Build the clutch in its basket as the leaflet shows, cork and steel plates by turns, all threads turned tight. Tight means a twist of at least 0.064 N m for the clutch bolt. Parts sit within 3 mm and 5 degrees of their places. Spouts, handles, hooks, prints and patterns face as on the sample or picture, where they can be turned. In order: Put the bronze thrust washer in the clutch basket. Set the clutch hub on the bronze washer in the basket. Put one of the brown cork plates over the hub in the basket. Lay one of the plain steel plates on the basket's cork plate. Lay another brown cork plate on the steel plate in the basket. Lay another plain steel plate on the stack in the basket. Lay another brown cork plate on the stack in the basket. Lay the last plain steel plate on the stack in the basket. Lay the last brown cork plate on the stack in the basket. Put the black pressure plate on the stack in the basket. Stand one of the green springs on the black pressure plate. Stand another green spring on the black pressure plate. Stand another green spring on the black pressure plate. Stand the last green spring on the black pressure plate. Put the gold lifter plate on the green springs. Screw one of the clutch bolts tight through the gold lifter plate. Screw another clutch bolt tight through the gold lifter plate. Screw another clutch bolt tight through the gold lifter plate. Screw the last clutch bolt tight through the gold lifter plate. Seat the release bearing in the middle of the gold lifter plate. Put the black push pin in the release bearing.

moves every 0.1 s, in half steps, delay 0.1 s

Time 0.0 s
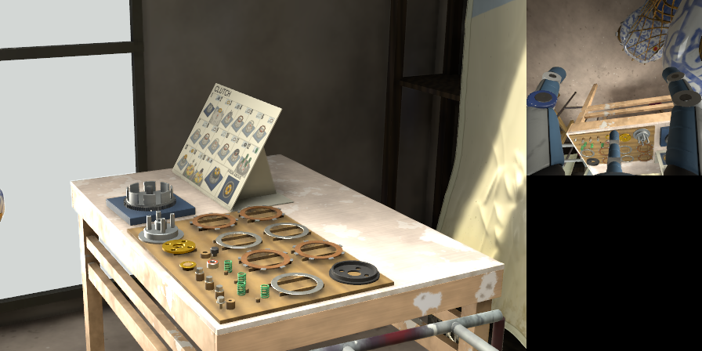C517 R349615630500600500521500598142t500418647i571541647m429541647e305521692

hold
B502499501
B506496504
B511492507
B517488511
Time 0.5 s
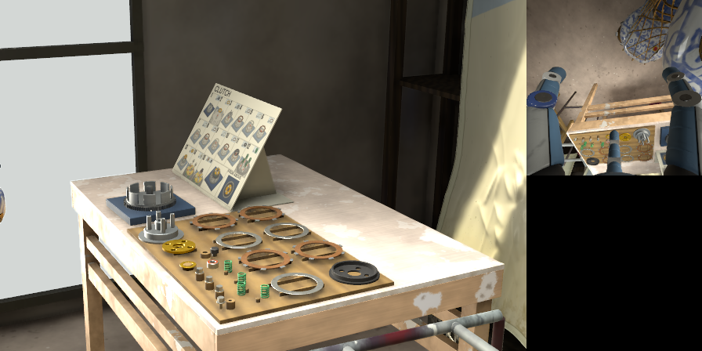C517 R350615630500600500521500598142t500418647i571541647m429541647e305521691

B523485514
B528482517
B532479520
B537476524
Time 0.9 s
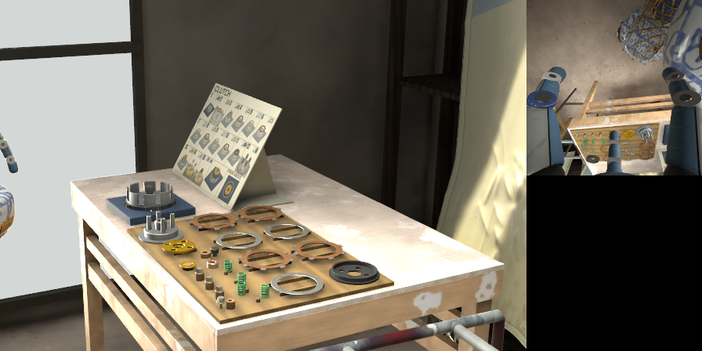C517 R362615624500600500516500599142t500418647i571541647m429541647e313521684

B541473526
B545471528
B547469529
B549468531
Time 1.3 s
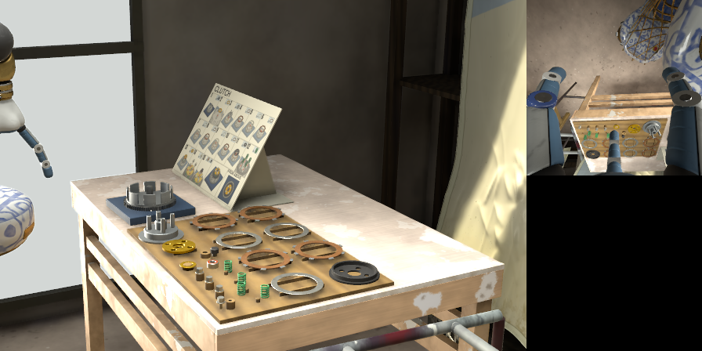C517 R383615614500600500509500600142t500418647i571541647m429541647e328521671

B551468532
B552467532
B552467532
B551467532
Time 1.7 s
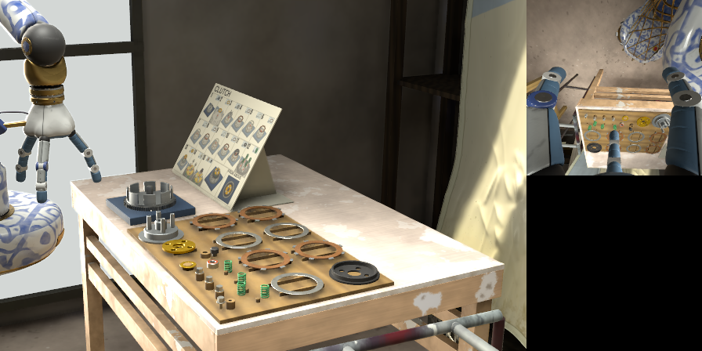C517 R408615606500600500499500600142t500418647i571541647m429541647e349521657

B550468531
B548469530
B545471528
B542473526
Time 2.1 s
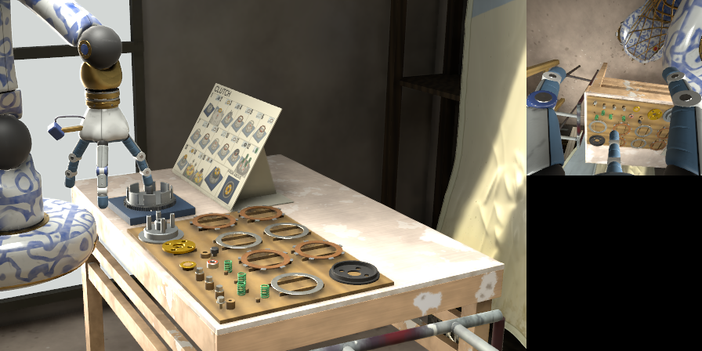C517 R434615599500600500490500599142t500418647i571541647m429541647e370521645

B538475524
B534477522
B529481519
B524484515
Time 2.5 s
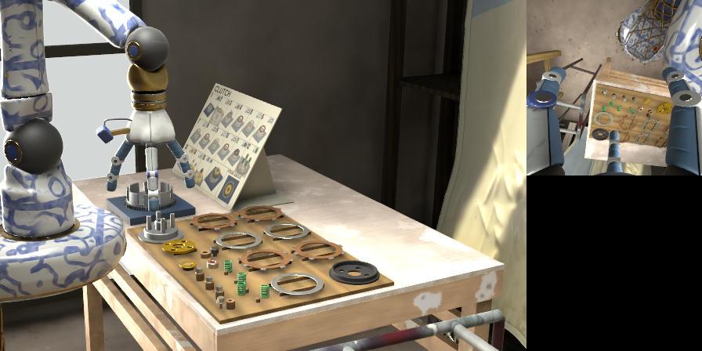C517 R454615596500600500483500599142t500418647i571541647m429541647e388521637

B518488511
B513491508
B507495505
hold
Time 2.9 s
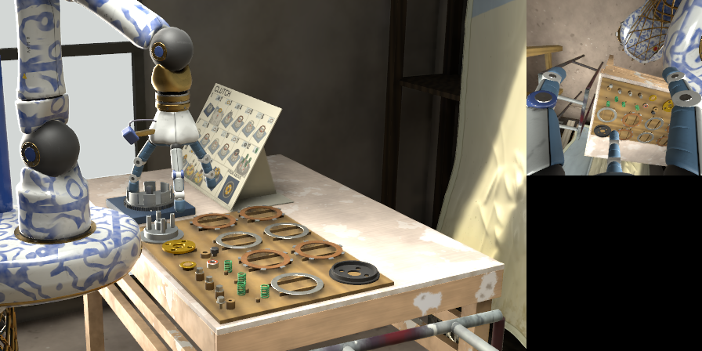C517 R463615595500600500480500598142t500418647i571541647m429541647e397521634

hold
hold
hold
hold
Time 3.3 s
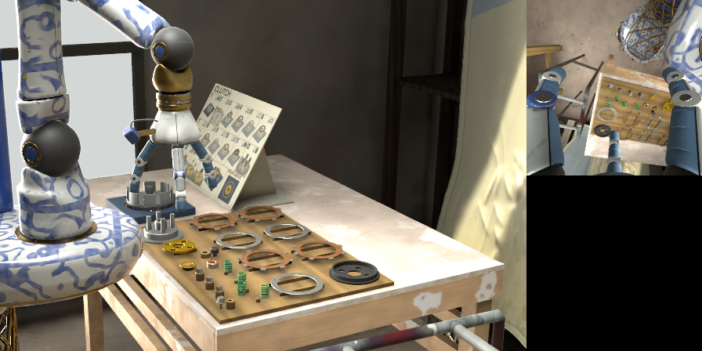C517 R463615595500600500480500598142t500418647i571541647m429541647e398521633

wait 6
R500498508
R499496519t500503500i498499500m502499500
R498496536t500508500i493496500m507496500
R500498548t500512500i490494500m510494500
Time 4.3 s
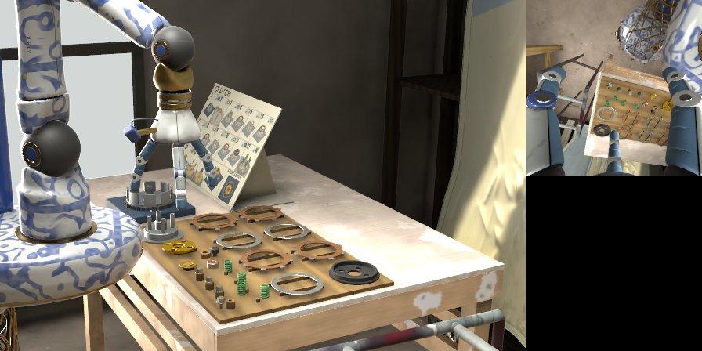C517 R463614597500600500480500598142t500419647i570541647m430541647e397521634

R500500554t500511500i491495500m509495500
R500500556t500508500i491495500m509495500
R498504557t500506500i491495500m509495500
R500506556t500505500i491495500m509495500
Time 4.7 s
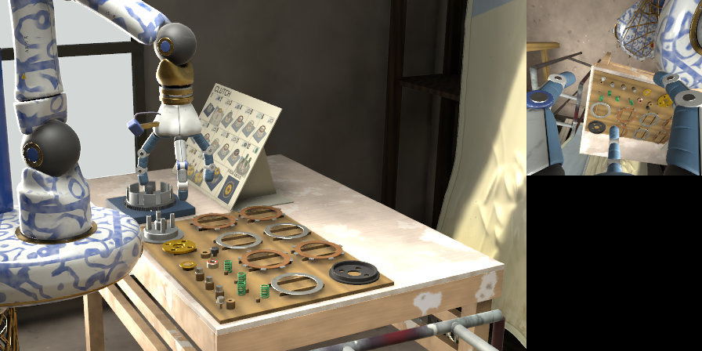C517 R463614608500600499480501598120t500432647i559534647m441534647e392521637

R501514558t500505500i491495500m509495500
R500518556t500506500i491495500m509495500
R500522548t500507500i491494500m509494500
R501522537t500508500i490494500m510494500
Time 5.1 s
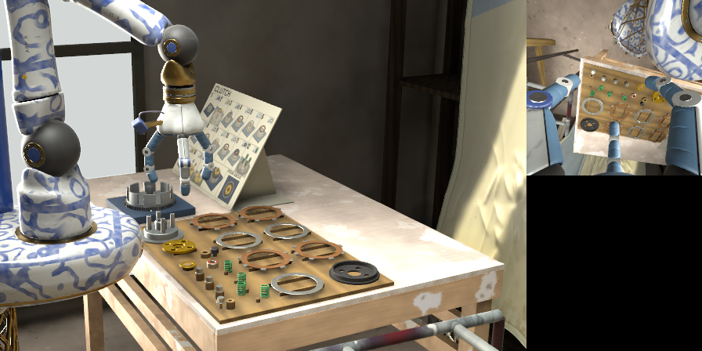C517 R463617621500600499480501598099t500439647i548528647m452528647e390521638

R499524532t500508499i490494496m510494496
R500528529t500508500i490494492m510494492
R500534529t500508500i490494488m510494488
R501538531t500510497i490495489m510495489
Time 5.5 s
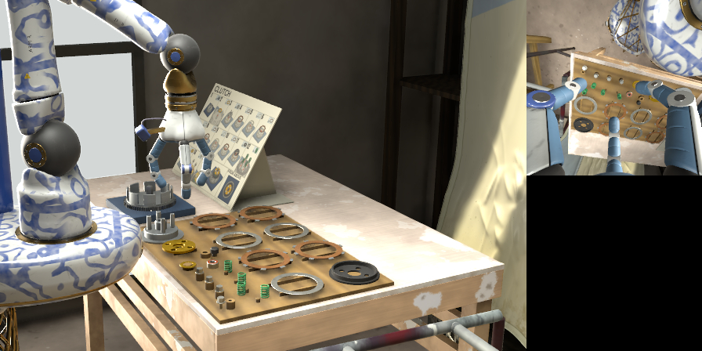C517 R463622628500600499480501598073t500449647i536520643m464520643e391521638

R499542532t500512492i496498494m504498494
R499544532t500512489i497498497m503498497
R501546531t500511490i501500500m499500500
R499546532t500510497i493496496m507496496
